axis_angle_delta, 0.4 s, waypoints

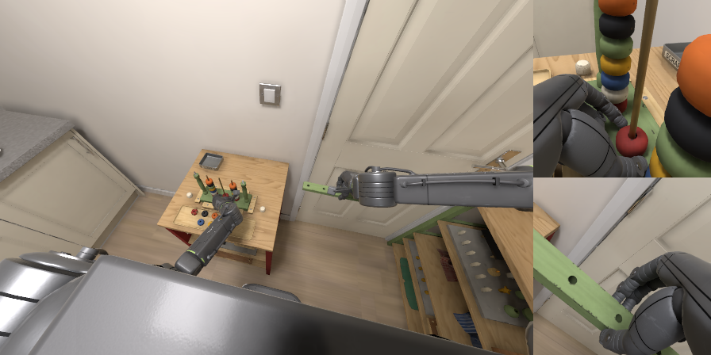R 459 -154 1097, 0 0 -100, 100 -2 0, 23, tips 13 21 104, 19 57 105, 5 57 105, -8 36 47, -18 35 43. L 496 296 842, 68 0 -73, 0 -100 0, 21, tips 13 -16 104, 12 -62 106, 5 -38 53, -8 -35 47, -18 -34 43. Base. Head 12 54. Camera 125 15 1581, 57 12 -81, 21 -98 0

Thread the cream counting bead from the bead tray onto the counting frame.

right position: 0.0 0.0 0.0; gripper: 0.8; thumb: 0.1 1.5 -0.4; index: -0.1 -0.8 -0.2; middle: 0.0 -0.7 -0.2; ring: 0.0 0.0 0.0; little: 0.0 0.0 0.0
left position: -0.7 0.0 0.2; gripper: 2.3; thumb: 0.0 0.2 0.0; index: 0.0 -0.1 0.0; middle: 0.0 0.1 0.8; ring: 0.0 0.1 0.7; little: 0.0 0.1 0.5
base: 0.0 0.0 0.0
